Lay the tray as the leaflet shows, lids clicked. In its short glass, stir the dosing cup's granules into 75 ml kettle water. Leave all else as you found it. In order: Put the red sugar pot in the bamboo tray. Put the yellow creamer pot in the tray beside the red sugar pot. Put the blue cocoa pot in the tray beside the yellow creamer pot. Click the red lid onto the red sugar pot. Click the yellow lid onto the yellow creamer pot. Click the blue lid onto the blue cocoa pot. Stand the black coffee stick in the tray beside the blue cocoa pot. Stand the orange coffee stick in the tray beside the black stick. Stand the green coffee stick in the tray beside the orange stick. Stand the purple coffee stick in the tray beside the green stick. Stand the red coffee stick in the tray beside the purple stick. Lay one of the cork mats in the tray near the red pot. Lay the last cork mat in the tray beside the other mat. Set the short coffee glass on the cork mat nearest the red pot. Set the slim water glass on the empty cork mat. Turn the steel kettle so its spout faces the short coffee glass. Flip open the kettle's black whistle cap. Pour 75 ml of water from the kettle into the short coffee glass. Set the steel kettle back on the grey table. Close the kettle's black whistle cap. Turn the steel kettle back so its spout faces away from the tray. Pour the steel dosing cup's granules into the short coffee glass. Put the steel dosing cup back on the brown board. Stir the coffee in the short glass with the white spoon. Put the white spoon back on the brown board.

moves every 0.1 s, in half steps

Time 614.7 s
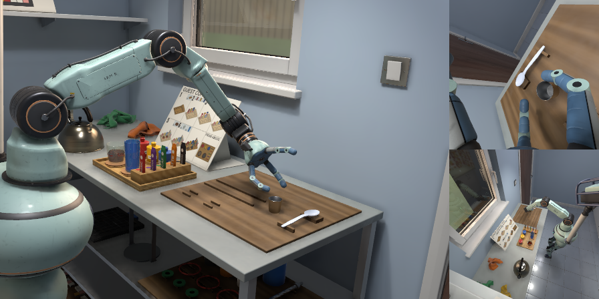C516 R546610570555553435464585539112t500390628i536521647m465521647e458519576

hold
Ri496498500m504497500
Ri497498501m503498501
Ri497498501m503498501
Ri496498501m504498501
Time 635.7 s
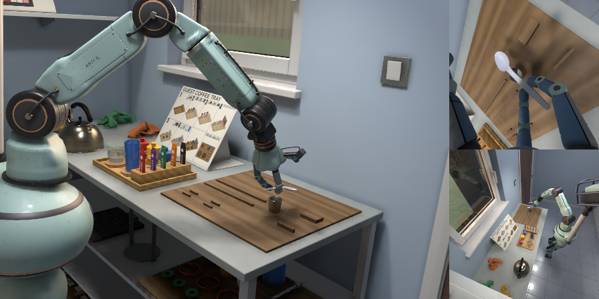C516 R540609559527590535439544435078t500390628i513507648m487507648e458498535

R413468557495476513500
R413466557495476513500
R413464557495474513500
R411462555493472513500
R415460552491472511500
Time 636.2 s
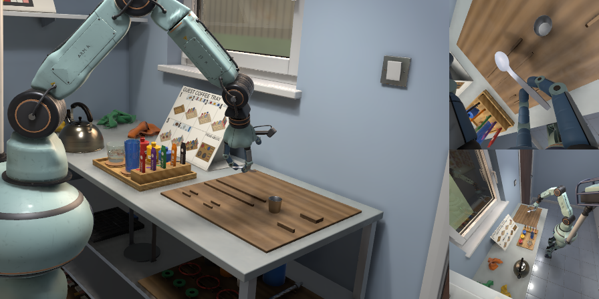C516 R516599573510594534452534419078t500390628i513507648m487507648e445486542

R415458552491470509500
R415458552491470509500
R415458552489468507500
R413456553486466505500
R413456553486464505500
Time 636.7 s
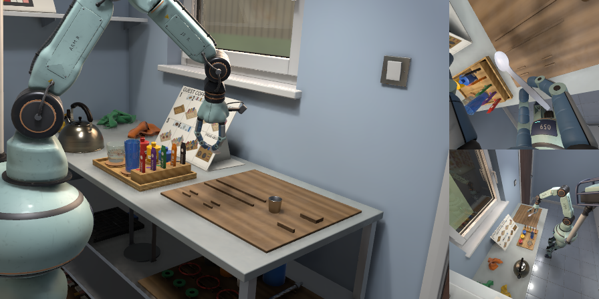C516 R492587588496597524477522405078t500390628i513507648m487507648e430477547

R415458552486462503500
R417460552484462502500
R415460554484460502500
R413460555482458500500
R413462555482456496500
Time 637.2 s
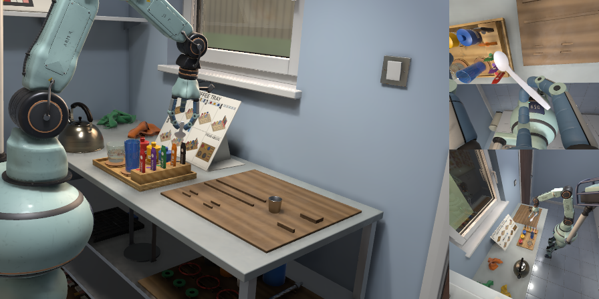C516 R471577600491599507510508401078t500390628i513507648m487507648e416472551

R411464559479454494500
R411468561477454494500
R412474563477452490500
R414480565477452488500
R414484565474454484500
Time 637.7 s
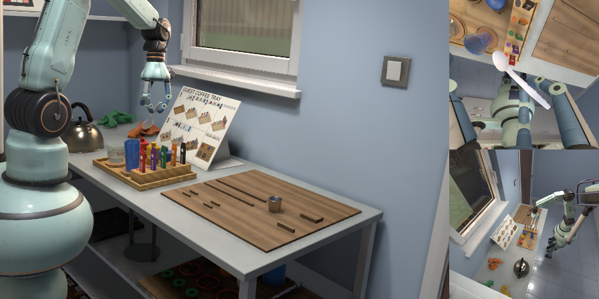C516 R447569616503599484552485416078t500390628i513507648m487507648e406471558

R412492569472454481500
R412500571472454477500
R413508575473456472500
R417516576475460470500
R419526576475462466500
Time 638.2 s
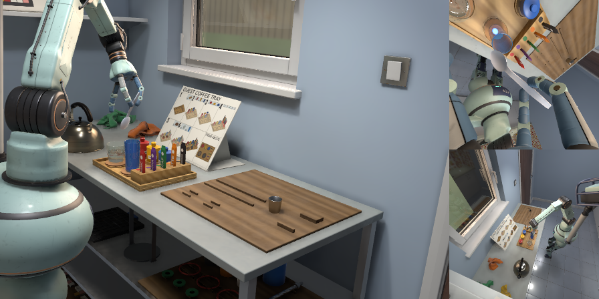C516 R422570638540585466572447455078t500390628i513507648m487507648e395479578

R423536576476466462500
R429542575482470460500
R433546575486472457500
R435550575490476455500
R440552570494480458500
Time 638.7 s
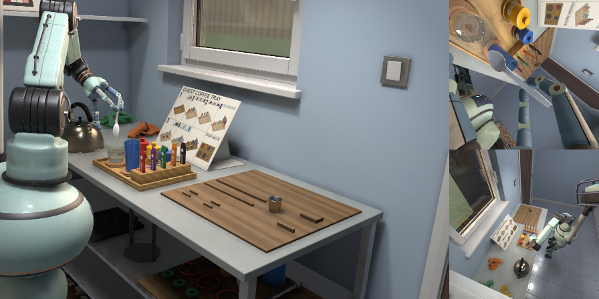C516 R404581658577556469553417482078t500390628i513507648m487507648e376501602

R464534542498486474500
R489512513
hold
hold
hold
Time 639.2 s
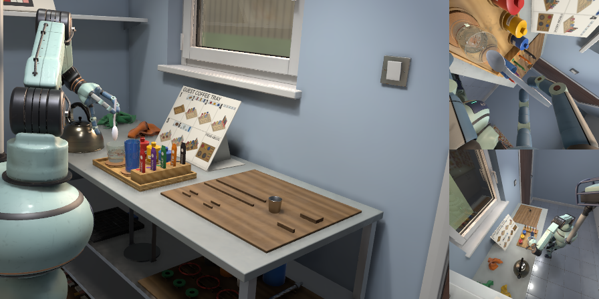C516 R401584662582549473547413485078t500390628i513507648m487507648e370510607

hold
hold
hold
R500500500
hold
